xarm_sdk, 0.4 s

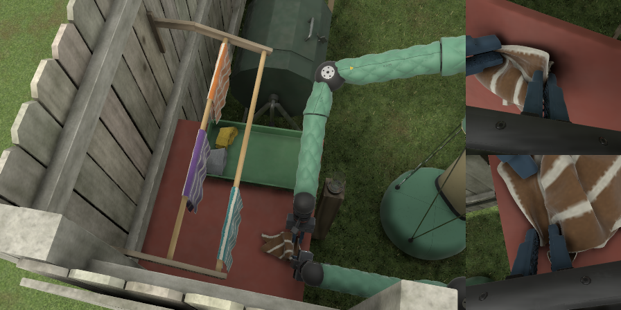R 896 -44 18, 29 40 -87, 81 -59 1, 15. L 944 27 32, 6 -47 -88, 59 72 -35, 4. Base. Camera 1178 288 1820, -10 -40 -91, -91 41 -8
right.set_servo_cartesian([895.7, -43.7, 17.9, 179.5, -29.5, 54.3])
right.set_gripper_position(115)
left.set_servo_cartesian([944.1, 27.2, 31.9, -158.1, 18.8, 148.1])
left.set_gripper_position(29)
base.move(0.0, 0.0, 0.0)

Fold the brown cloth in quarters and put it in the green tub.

right.set_servo_cartesian([899.8, -47.4, 13.3, 179.9, -29.0, 54.1])
right.set_gripper_position(66)
left.set_servo_cartesian([944.4, 27.0, 31.7, -158.1, 18.6, 148.1])
left.set_gripper_position(0)
base.move(0.0, -0.1, 0.0)
